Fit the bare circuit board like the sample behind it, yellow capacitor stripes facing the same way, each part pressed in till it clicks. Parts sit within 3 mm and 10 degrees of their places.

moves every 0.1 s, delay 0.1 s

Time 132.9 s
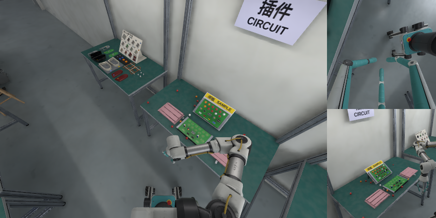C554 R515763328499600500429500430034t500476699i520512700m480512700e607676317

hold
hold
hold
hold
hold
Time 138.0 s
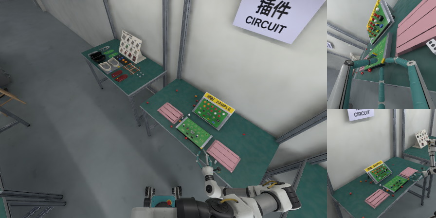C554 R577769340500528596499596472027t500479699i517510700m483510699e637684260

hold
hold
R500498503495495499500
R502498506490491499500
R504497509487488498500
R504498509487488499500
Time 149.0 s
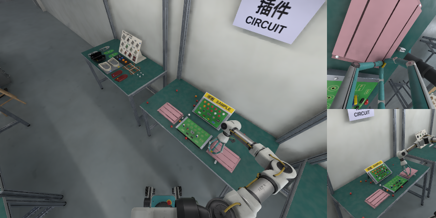C554 R598772342467589468438454436008t500498698i514508698m488506698e633670281

Ri483491494m516493494
Rt500506497
Rt500505498i482492494
hold
Ri482493494m517495495
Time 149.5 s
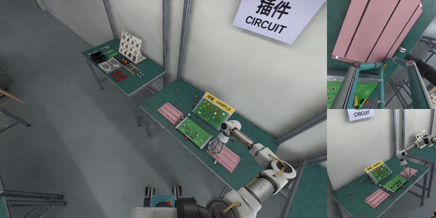C554 R598773342467589468438454436007t500501696i514507698m488504698e633670281

R499498499
R499496499m517496494
R499496499
Ri481494494m518496494
R500498500t500503499i484496495m515498495
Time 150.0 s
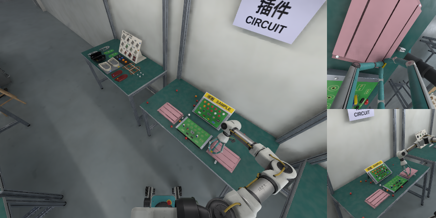C554 R598772342467589468438454436006t500500696i514507698m488505698e633670281

R500500500t500500501i486497496m513499496
R499501499
R499502499t500501500
hold
R499501499t500502499i485496495m514499496
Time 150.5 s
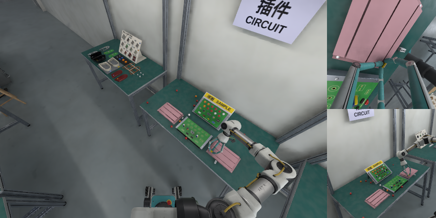C554 R598773342467589468438454436007t500499697i514508699m488505698e633670281

Rt500503498i483495494m516498495
Rt500504498i481494493m518497494
Rt500505498i480493493m519497494
Rt500504499
Ri481494494
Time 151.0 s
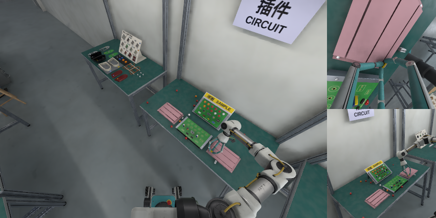C554 R598773342467589468438454436007t500501696i514508699m488505698e633670281

Rt500503499m518498494
R499498498
R498496498i481494493
R498496498i480494493
R497496498t500501500i483495494m517499495
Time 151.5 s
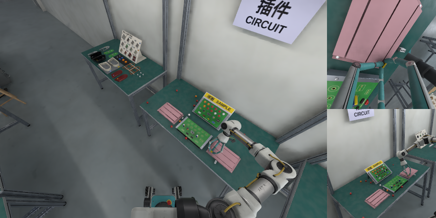C554 R598772342467589468438454436007t500501697i514508699m488506698e633670281

R498498498t500498501i486497495m514500496
R498500498i485497495
R499502498i484496494m515499495
R499502499t500504498i489494496m510495496
R499501499t500500499i493497498m506498498
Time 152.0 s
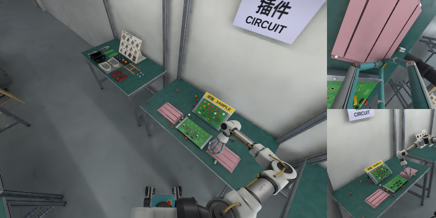C554 R598773342467589468438454436008t500499698i514508699m488506698e633670280

Rt500501500i492497498m507498498
Rt500502499i490497497m509498497
Rt500504499i488496497m511497497
Rt500505498i486495496m513496496
Rt500505498i484494495m514495495
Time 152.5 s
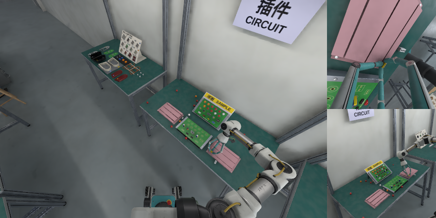C554 R598773342467589468438454436007t500500697i515507699m488505698e633670281

Rt500506497i483493493m516495494
hold
R499498499i483493494
R499495499t500505498
R500495500m517495494
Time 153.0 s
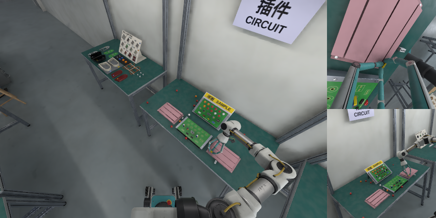C554 R598773342467589468438454436007t500501696i514507698m488504698e633670281

R501496501i482494494
R501499501t500503499i485495495m514497496
R500501501t500501500i487497496m512499497
R500502500
R499502499
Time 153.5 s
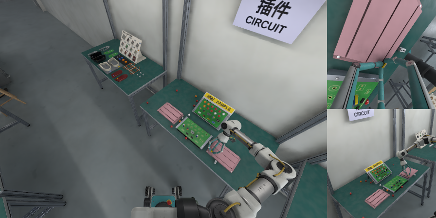C554 R598772342467589468438454436007t500500697i514507698m487505698e633670281

hold
hold
Rt500503499i486496496m515498495
Rt500504498i484495495m517497494
Rt500506498i482494494m518496494
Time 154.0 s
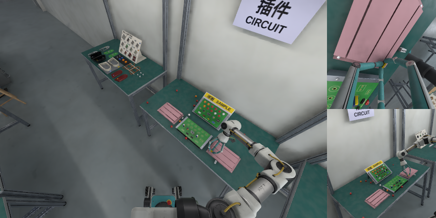C554 R598773342467589468438454436007t500500697i514507698m488505698e633670281

Rt500505498
Rm518496494
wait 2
R499501498i481494494
Rt500504499
Rm519496494
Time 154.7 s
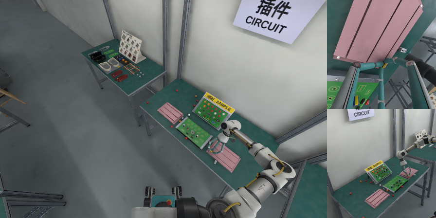C554 R598773342467589468438454436007t500501696i514507698m488505698e633670281

Rt500503499
hold
hold
R499498498e499498504
R498495498
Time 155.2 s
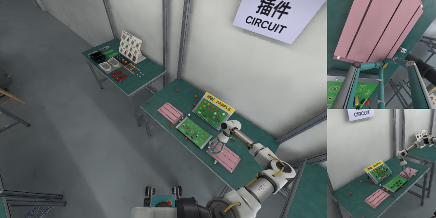C554 R599773343467589468438454436007t500501697i514507698m488505698e633671281

R497495497i481494493m519497493
R496496496t500501500i483495494m517498494
R496498496t500498501i486496496m514499496
R497500498i485496495
R498502499
